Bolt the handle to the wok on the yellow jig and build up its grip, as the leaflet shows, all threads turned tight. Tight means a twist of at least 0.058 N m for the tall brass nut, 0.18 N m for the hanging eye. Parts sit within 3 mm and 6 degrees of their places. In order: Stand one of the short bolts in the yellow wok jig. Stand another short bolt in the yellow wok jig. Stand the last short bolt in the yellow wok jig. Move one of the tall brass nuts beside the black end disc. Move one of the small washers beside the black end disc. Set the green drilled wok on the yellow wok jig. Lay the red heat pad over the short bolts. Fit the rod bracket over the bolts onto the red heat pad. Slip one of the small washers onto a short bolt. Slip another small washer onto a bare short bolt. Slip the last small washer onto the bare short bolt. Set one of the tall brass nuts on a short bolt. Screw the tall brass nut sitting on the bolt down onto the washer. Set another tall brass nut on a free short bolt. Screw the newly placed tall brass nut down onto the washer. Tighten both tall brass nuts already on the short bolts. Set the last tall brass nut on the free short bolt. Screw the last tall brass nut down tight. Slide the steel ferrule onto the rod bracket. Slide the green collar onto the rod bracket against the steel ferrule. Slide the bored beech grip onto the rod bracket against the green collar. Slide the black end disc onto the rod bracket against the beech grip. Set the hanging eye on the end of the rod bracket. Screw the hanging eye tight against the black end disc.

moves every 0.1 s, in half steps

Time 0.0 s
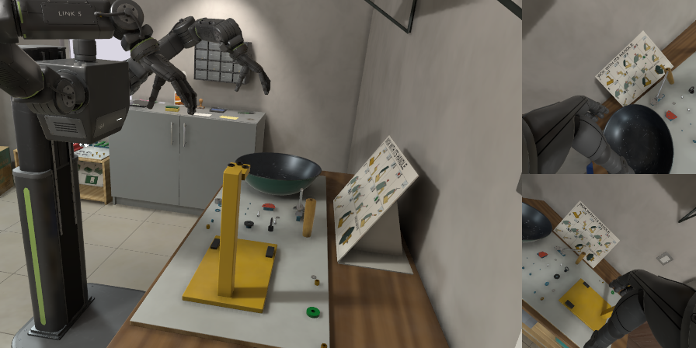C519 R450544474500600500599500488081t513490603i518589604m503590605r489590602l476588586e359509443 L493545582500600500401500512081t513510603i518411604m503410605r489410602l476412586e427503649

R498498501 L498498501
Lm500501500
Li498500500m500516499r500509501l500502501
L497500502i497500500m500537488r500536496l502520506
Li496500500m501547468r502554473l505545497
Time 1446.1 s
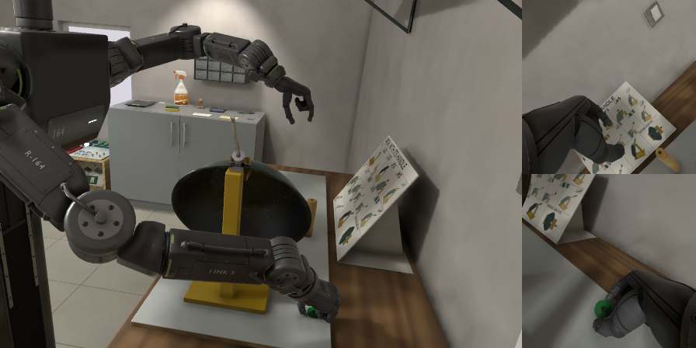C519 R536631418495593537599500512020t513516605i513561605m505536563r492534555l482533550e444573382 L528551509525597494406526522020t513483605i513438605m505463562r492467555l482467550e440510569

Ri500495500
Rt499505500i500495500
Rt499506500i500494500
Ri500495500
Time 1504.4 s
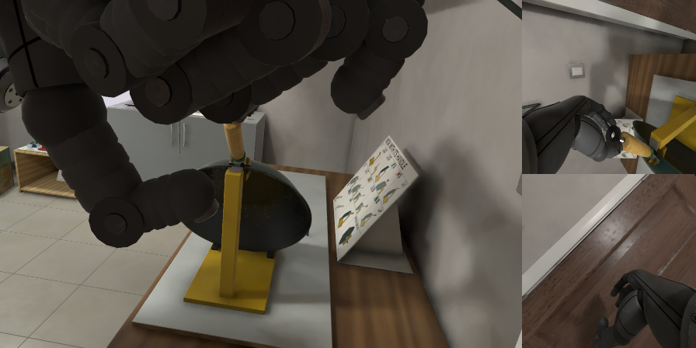C519 R501510277563577490576436488023t513515591i514564591m505536562r491533556l482533550e408539247 L488530403508570571406482529023t513479604i520444605m505443605r492465549l482466545e428464440

L499502506
hold
L498500504
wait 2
L498500504
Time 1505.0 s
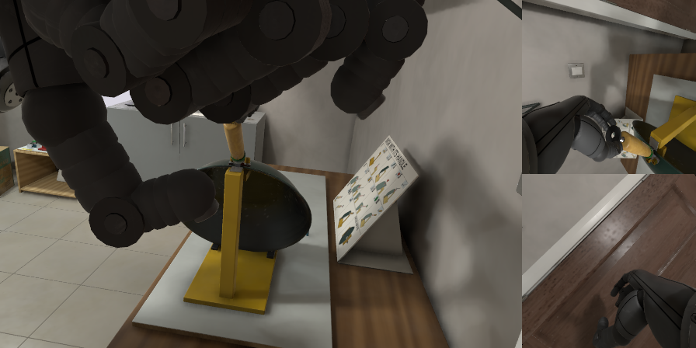C519 R501510277563577490576436488023t513515591i514564591m505536562r491533556l482533550e408539247 L488530404508570571406482529023t513479604i520444605m505443605r492465549l482466545e428464440

L497502507502502499500
L497506509503502498500
L497508509505502497500t499493499
L497508509505502497500
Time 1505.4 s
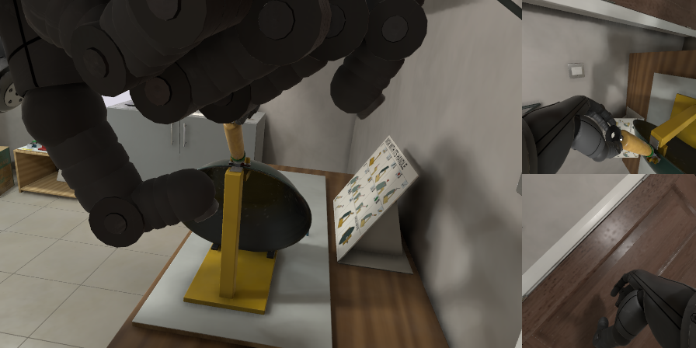C519 R501510277563577490576436488023t513515591i514564591m505536562r491533556l482533550e408539247 L488531405509569572406482529023t512479605i520444605m505443605r492465549l482466545e428464440

L498506508
L498506508
L499506510
L498508511
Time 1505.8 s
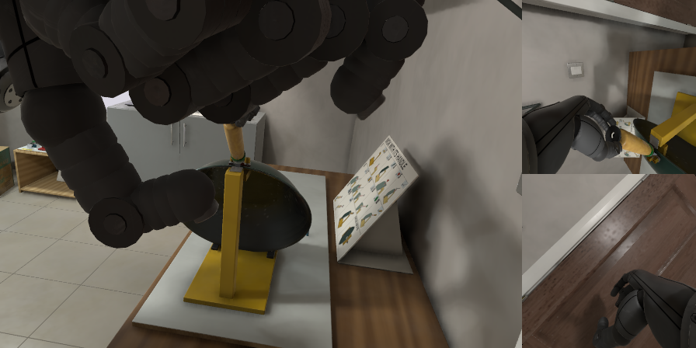C519 R501510277563577490576436488023t513515591i514564591m505536562r491533556l482533550e408539247 L488532406510567573406482529023t511479605i520444605m505443605r492465549l482466545e428465441

L499508513
L499508513
L499508510
L498508508
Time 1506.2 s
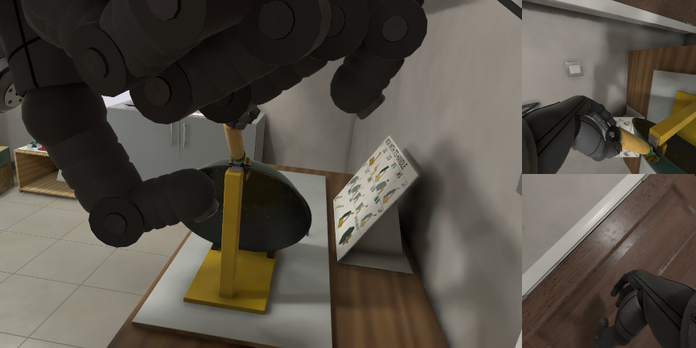C519 R501510277563577490576436488023t513515591i514564591m505536562r491533556l482533550e408539247 L489534408510567573406482529023t511479605i520444605m505443605r492465549l482466545e428465442

hold
L499502506
L498500504t502493499
hold
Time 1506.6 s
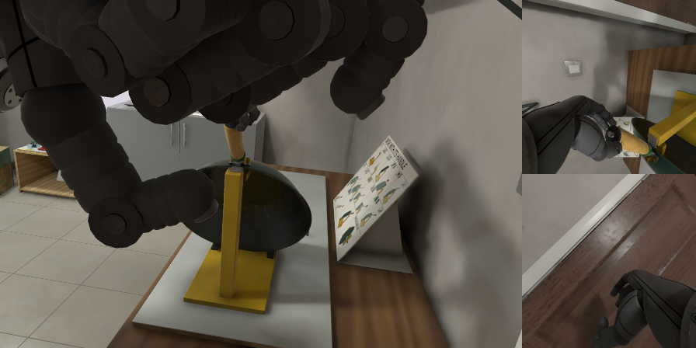C519 R501510277563577490576436488023t513515591i514564591m505536562r491533556l482533550e408539247 L489535408510567573406482529023t511479605i520444605m505443605r492465549l482466545e428466442

hold
hold
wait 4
Lt500496499i500501500m500502499
Lt499500500i500501500m500501500
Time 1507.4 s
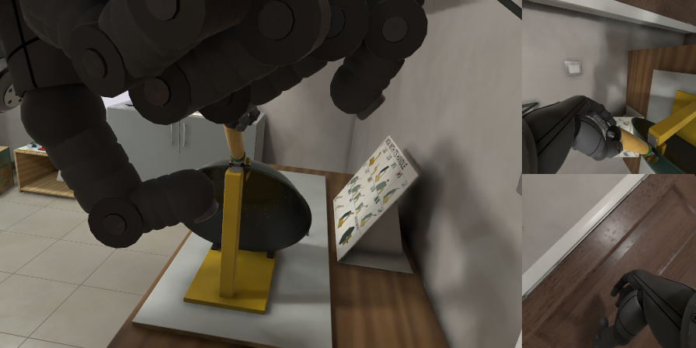C519 R501510277563577490576436488023t513515591i514564591m505536562r491533556l482533550e408539247 L489535408510567573406482529023t512479605i520444605m505443605r492465549l482466545e428466442

Lt500501500i500499500m500499500
Lt500502500i500498500m500498500
Lt500502500i500497500m500497500
Lt500503500i500497500m500497500
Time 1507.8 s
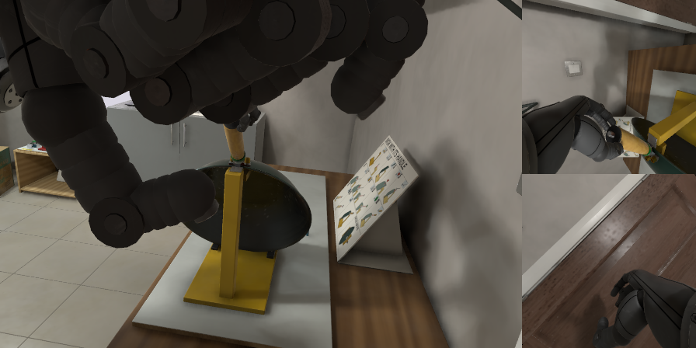C519 R501510277563577490576436488023t513515591i514564591m505536562r491533556l482533550e408539247 L489535408510567573406482529027t512481605i520442605m505441605r492465549l482466545e428466442

Lt500506500i500494500m500494500r500500502l500500501
Lr500501504l500501503
Lt501503499m500497500
Lr500501504l500500503
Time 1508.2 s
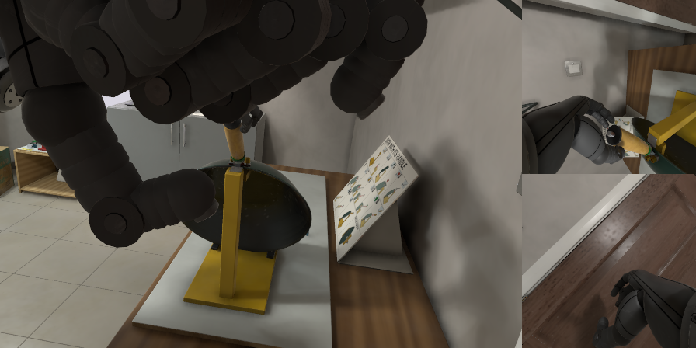C519 R501510277563577490576436488023t513515591i514564591m505536562r491533556l482533550e408539247 L489535408510567573406482529038t512486605i520436605m505435605r492466553l482467547e428466442

Lr500500502l500500501
Lr500500502l501500502
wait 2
L497486488l500500501
L496470476497500499500
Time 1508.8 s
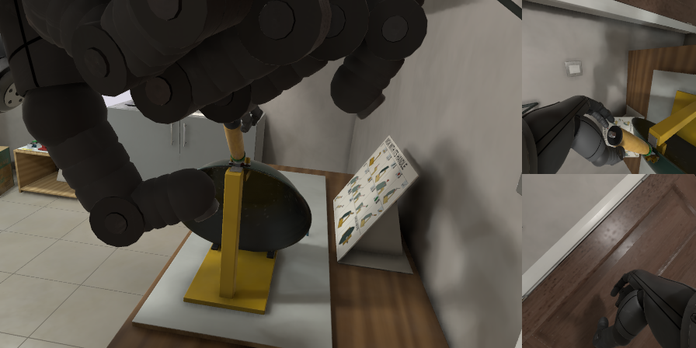C519 R501510277563577490576436488023t513515591i514564591m505536562r491533556l482533550e408539247 L489534408510567573406482529038t513486604i520436605m505435605r492466555l482467550e428466442

L503452479487498502500
L512444492476496504500e483500526
L523444516464494504500
L529452536459494503500
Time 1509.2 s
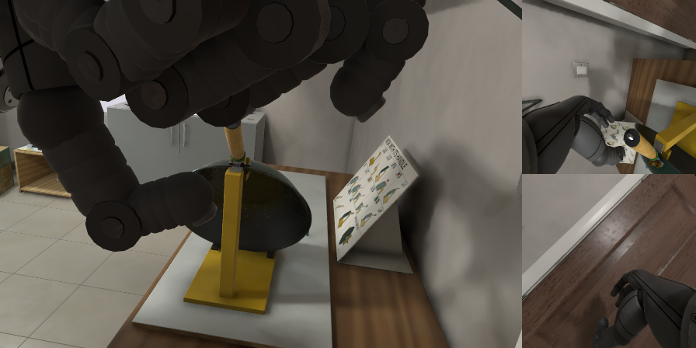C519 R501510276563577490576436488023t513515591i514564591m505536562r491533556l482533550e408539247 L491525406507577563406485529038t513486604i520436605m505435605r492466555l482467550e426465445

L534464547456492503500e495544583
L534474552455492504500e503558584
L535486553456492506500e507564579
L535496553456492506500e509568575
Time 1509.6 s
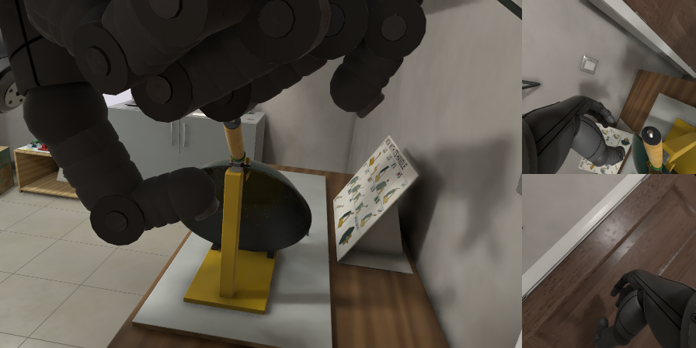C519 R501510277563577490576436488023t513515591i514564591m505536562r491533556l482533550e408539247 L496522412503590544405489529038t513486604i520436605m505435605r492466555l482467550e425474459

L534506552456492506500e509574571
L532516551455490504500e506574563
L532528551455490504500e505578559
L532536551455492504500e504580553
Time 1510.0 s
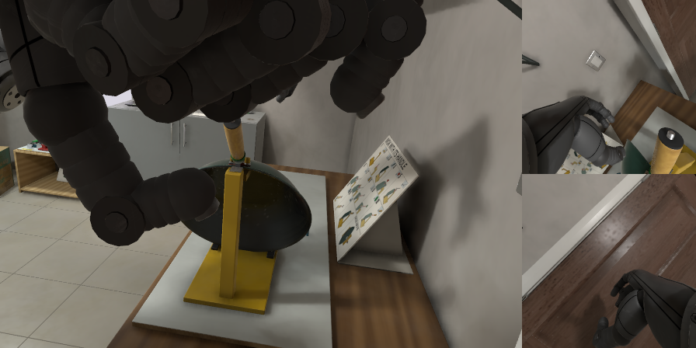C519 R501510277563577490576436488023t513515591i514564591m505536562r491533556l482533550e408539247 L502524420498598518404493526038t513486604i520436605m505435605r492466555l482467550e426486471

L533544550457492504500e502576547
L530546545460492505500e499570539
L523538535469494504500e500558529
L515528526477496501500e503546519
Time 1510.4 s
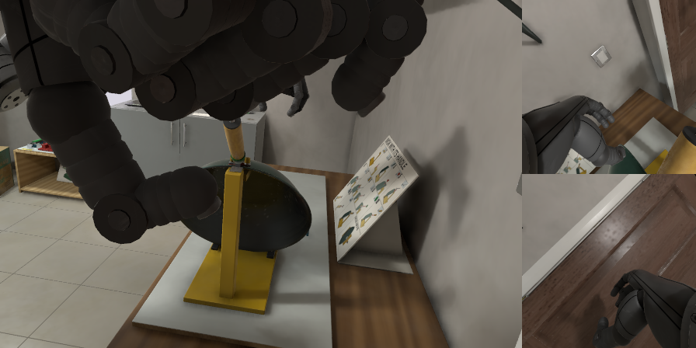C519 R501510277563577490576436488023t513515591i514564591m505536562r491533556l482533550e408539247 L508532427494600493403496523038t513486604i520436605m505435605r492466555l482467550e426498478

L507516514
L500506507494498499500
hold
L497498499
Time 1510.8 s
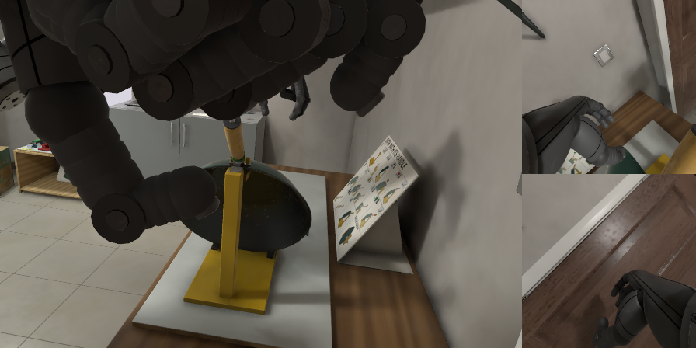C519 R501510277563577490576436488023t513515591i514564591m505536562r491533556l482533550e408539247 L509534429495599489403497522038t513486604i520436605m505435605r492466555l482467550e426502480

hold
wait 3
L495498496
hold
hold
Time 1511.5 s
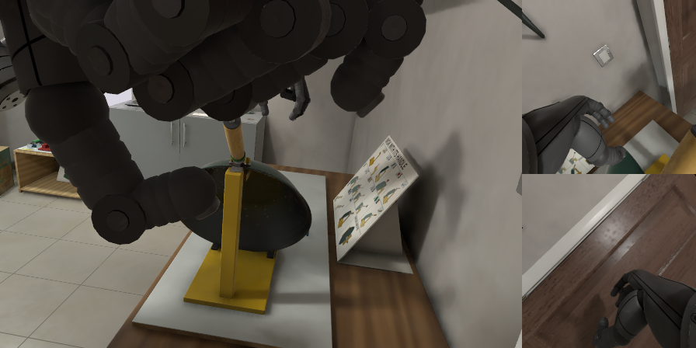C519 R501510277563577490576436488023t513515591i514564591m505536562r491533556l482533550e408539247 L509534428495599489403497522038t513486604i520436605m505435605r492466555l482467550e426502480

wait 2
Li500498500
Lt499506501i498492501m499507497
Lt500514501i496484501m499521483
Lt500521500i495480499m500527466
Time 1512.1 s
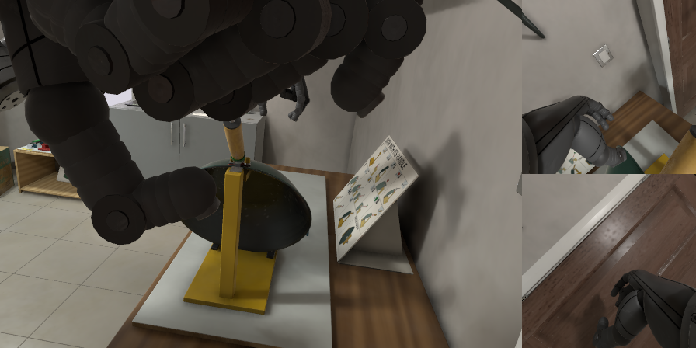C519 R501510277563577490576436488023t513515591i514564591m505536562r491533556l482533550e408539247 L509534428495599489403497522043t512492605i519428606m505444600r492466555l482467550e426502480

Lt501519498i495483497m500518466
Lt500512498i496491498m501508477
Lm501501490
Li499499500m500501495
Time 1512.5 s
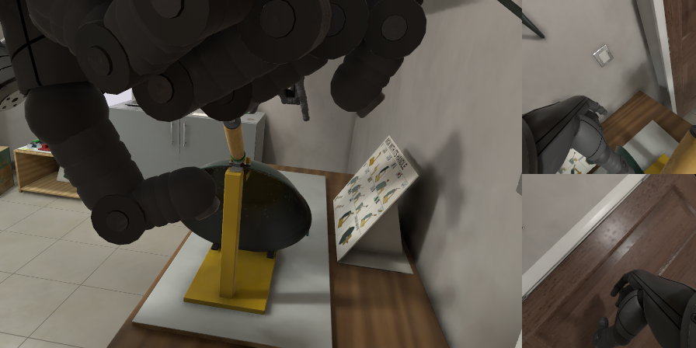C519 R501510277563577490576436488023t513515591i514564591m505536562r491533556l482533550e408539247 L509534428495599489403497522060t513510603i514411604m505463567r492466555l482467550e426502480

Lm500500496
Lm500500498 B499503500
B498511500
B495523501
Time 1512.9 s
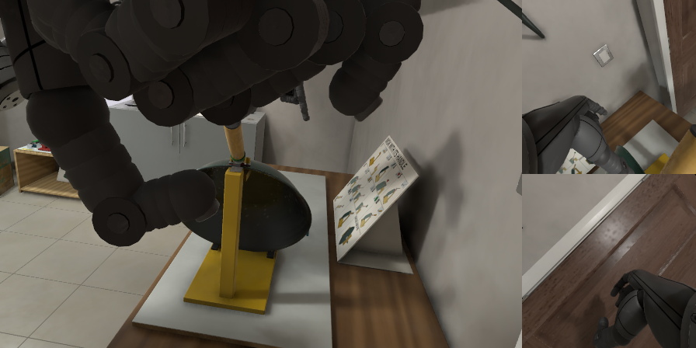C519 R501511277563577490576436488023t513515591i514564591m505536562r491533556l482533550e408539249 L509534428495599489403497522061t512511603i513411604m505463563r492466555l482467550e426502482

L498500508498500501500 B493534501
L498502516 B491544501
B489553501
B488558501
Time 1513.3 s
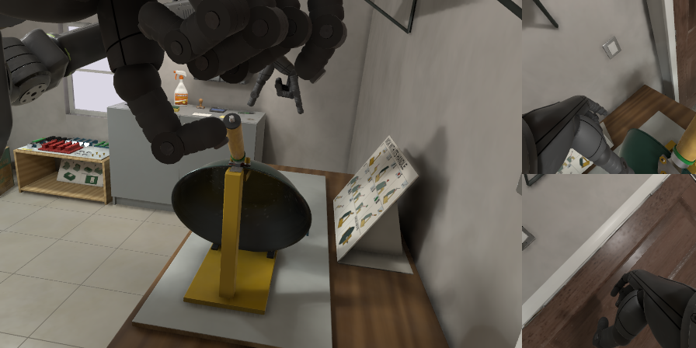C519 R500510294563577490576436489023t513515591i514564591m505536562r491533556l482533550e408539267 L508534445494599489403497522061t513511603i513411604m505463563r492466555l482467550e425502500

B487560501
B487560502
B488558502
B489553501
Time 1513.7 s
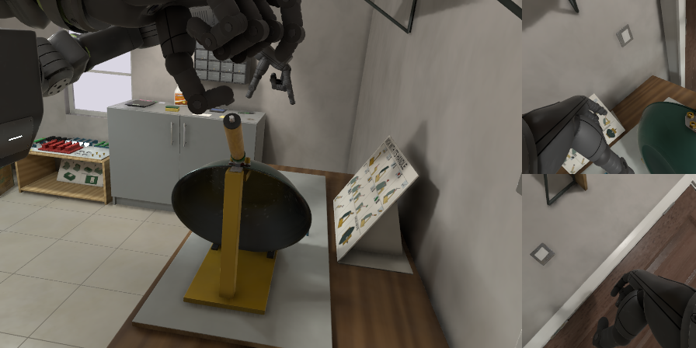C519 R499510324563577491576436489023t513515591i514564591m505536562r491533556l482533550e407539293 L506534476494599488402497522061t513511603i513411604m505463563r492466555l482467550e423502526

B490546501
B492537501
B495526501
B497514500
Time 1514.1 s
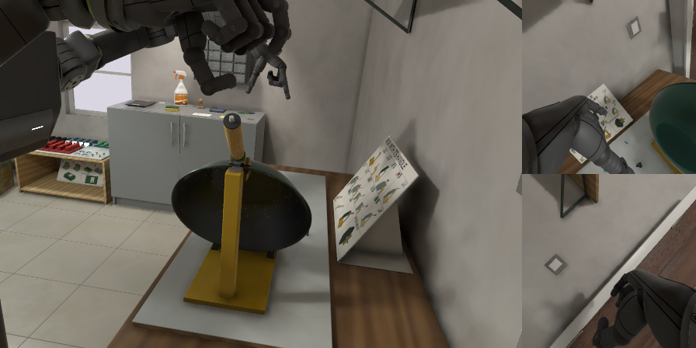C519 R498510342563577490576436490023t513515591i514564591m505536562r491533556l482533550e406539310 L504534494494599488402497521061t513511603i513411604m505463563r492466555l482467550e422502543

hold
hold
hold
hold
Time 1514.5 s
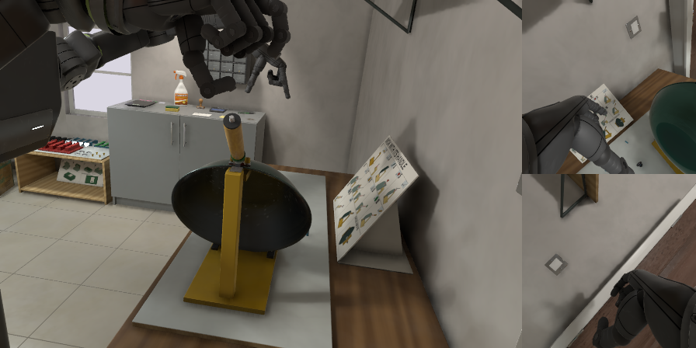C519 R498511341563577491576436489023t513515591i514564591m505536562r491533556l482533550e406539311 L504534493494599489402497521061t513511603i513411604m505463563r492466555l482467550e422502544

hold
hold
hold
hold
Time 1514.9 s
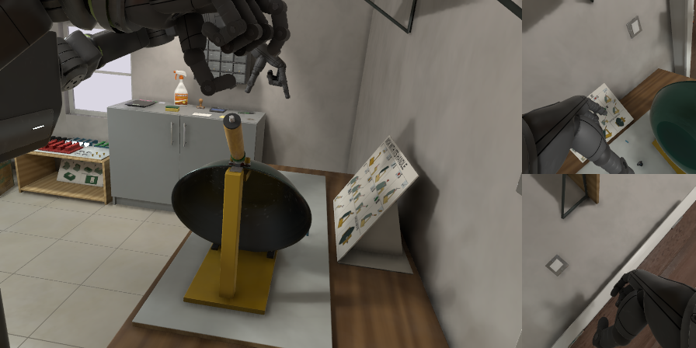C519 R498510343563577491576436489023t513515591i514564591m505536562r491533556l482533550e406539311 L504534494494599488402497521061t513511603i513411604m505463563r492466555l482467550e421502544

hold
hold
hold
hold
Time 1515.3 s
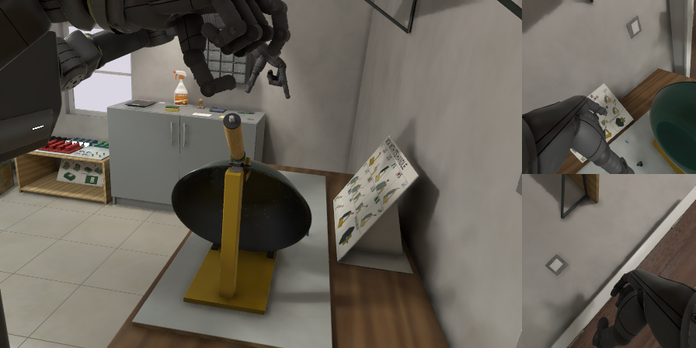C519 R498510342563577491576436489023t513515591i514564591m505536562r491533556l482533550e406539311 L504534493494599489402497521061t513511603i513411604m505463563r492466555l482467550e421502544

L501518504497500499500t500490501i499505501
L504542509493498500500t500484501i499511501
L508578516487498502500t500485501i500512501
L513606523482498502500t500488500i500510500
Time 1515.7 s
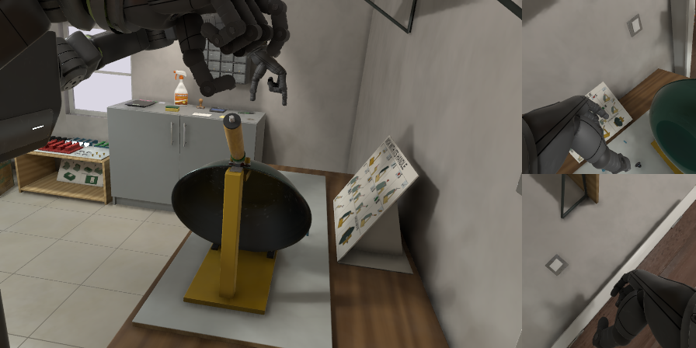C519 R498510342563577491576436489023t513515591i514564591m505536562r491533556l482533550e406539311 L505540495494599485402497521042t513497604i512422606m505463563r492466555l482467550e421505545

L516626528479496502500t500488500i500510500
L517634529477496501500t500488500i500511500
L516638528477496501500t500495500i500510500
L515638526477496501500t500498500
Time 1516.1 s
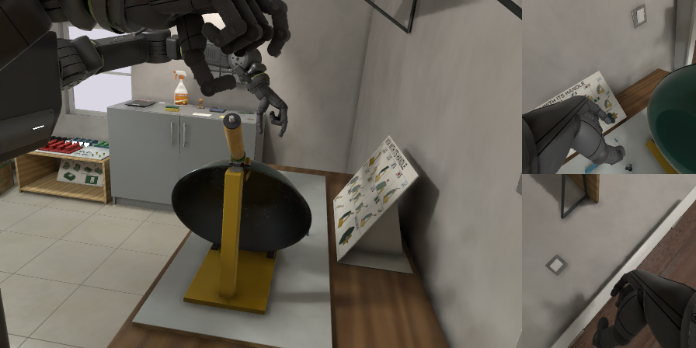C519 R498510342563577491576436489023t513515591i514564591m505536562r491533556l482533550e406539311 L508559498493596474402498520025t513485605i512433606m505463563r492466555l482467550e421515548

L515638526477494501500t500498500i500505500
L516640528477494501500
L516640528477494501500t500499500i500504500
L516640528477494501500t501494499i501508499m500500498r500500498l500500498
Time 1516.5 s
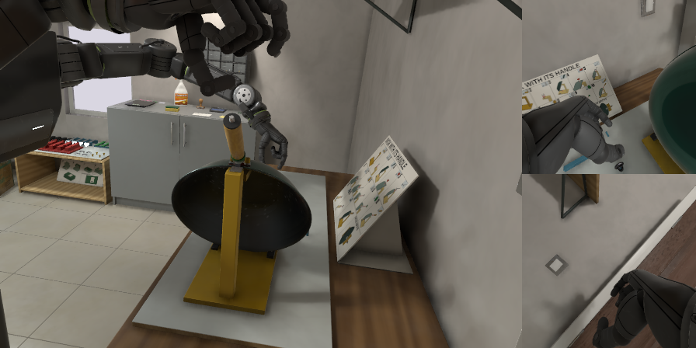C519 R498510342563577491576436489023t513515591i514564591m505536562r491533556l482533550e406539311 L512585503492591459402499517020t513483605i513439606m505463563r492466555l482467550e424524547

L518640527477494501500t500499500i500501500m500500499r499500500l500501500
L517638525477496501500i500498500m500500501l500500501
L514630522481496501500m500500501r500500501l500500501e527610461
L509618518484496501500e519612456
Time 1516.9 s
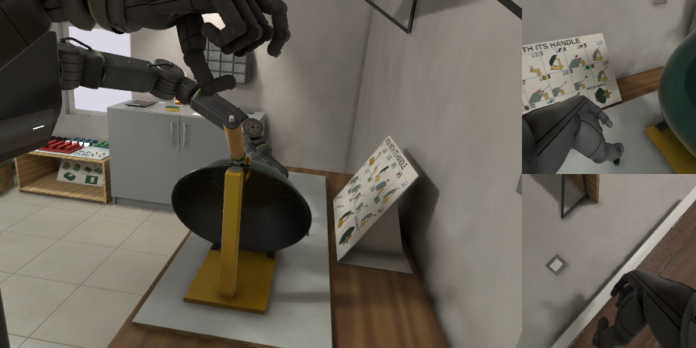C519 R498510342563577491576436489023t513515591i514564591m505536562r491533556l482533550e406539311 L514606506491585449401499515017t513482604i513440606m505463562r491466555l482467550e429539542

L504596509488496501500e511594459
L498572504e508572466
L497542499
hold
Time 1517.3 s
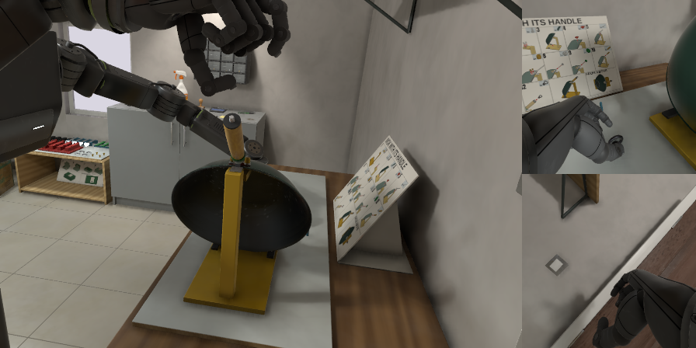C519 R498510342563577491576436489023t513515591i514564591m505536562r491533556l482533550e406539311 L516622508492582443401500514018t513482605i513439606m505463562r492466555l482467550e431552537

hold
hold
hold
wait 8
L499510498
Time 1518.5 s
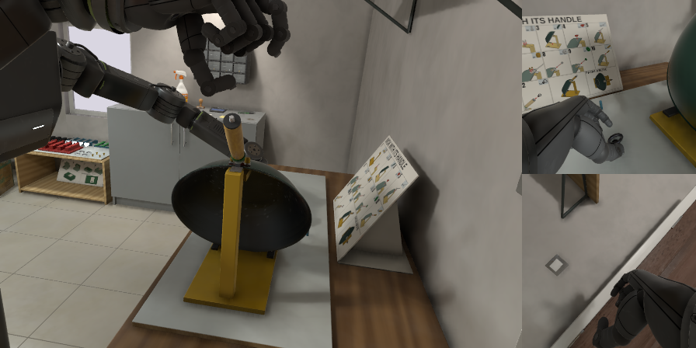C519 R498510342563577491576436489023t513515591i514564591m505536562r491533556l482533550e406539311 L516623508492582443401500514018t513482605i513439606m505463562r492466555l482467550e431553536

L499522498
L499532498e506534477
L499534498502500499500e503536476
L497532499e503534476
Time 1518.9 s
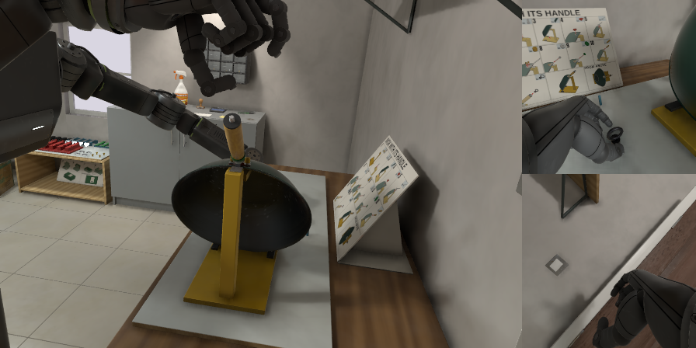C519 R498510342563577491576436489023t513515591i514564591m505536562r491533556l482533550e406539311 L516628508492582443401500514018t513482605i513439606m505463562r492466555l482467550e431557533

L496524498
L497514499
L496506498
hold
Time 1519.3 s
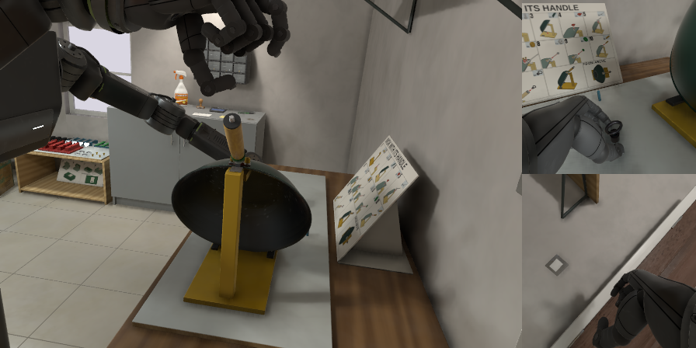C519 R498510342563577491576436489023t513515591i514564591m505536562r491533556l482533550e406539311 L516631507492582443401500514018t513482605i513439606m505463562r492466555l482467550e432560531

hold
hold
Lt500494500i500506500
hold
Lt500494500i500506500
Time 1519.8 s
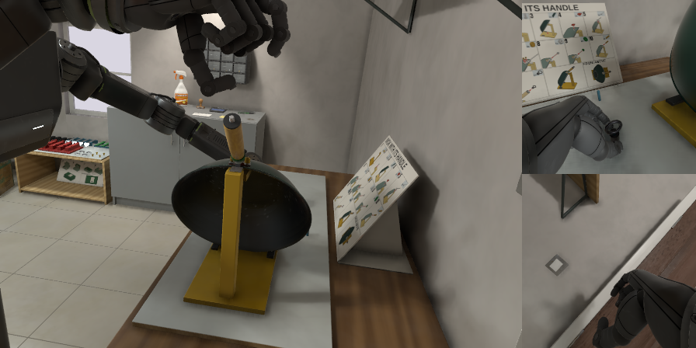C519 R498510342563577491576436489023t513515591i514564591m505536562r491533556l482533550e406539311 L516631508492582443401500514013t513479605i513443606m505463562r492466555l482467550e431560531

Lt500495500i500506500
Lt500496500i500506500
Lt500496500i501506500
hold
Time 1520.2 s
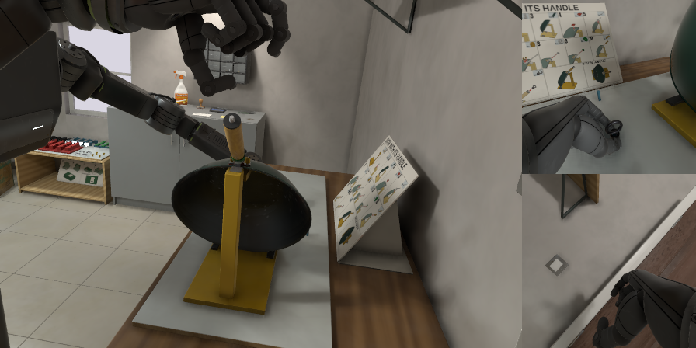C519 R498510342563577491576436489023t513515591i514564591m505536562r491533556l482533550e406539311 L516631508492582443401500514006t513474605i513449606m505463562r492466555l482467550e431560531

Lt500495498i501506498
Lt500491497i501510496m500500497r500500498l500500498
Lt501490497i501510496l501500498
Lt501490497i501510496r500500497
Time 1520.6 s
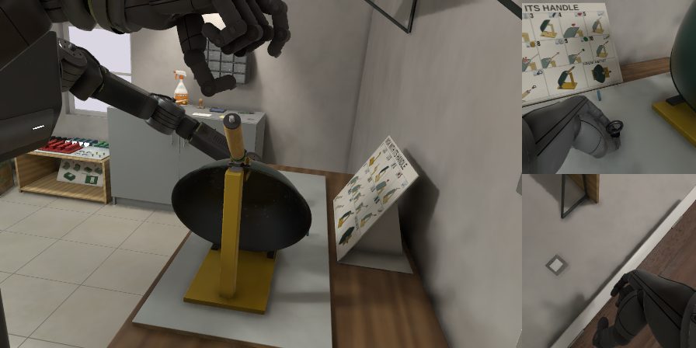C519 R498510342563577491576436489023t513515591i514564591m505536562r491533556l482533550e406539311 L516631508492582443401500514004t512473604i513450605m505463560r492466554l482467549e431560531

L497498499t501492498i501508498m500500497l501499498
Lt501495499i501505499r500500498l500500498
Lm500500497r500500498l500500498
Ll500500498
Lr500499499l500499499
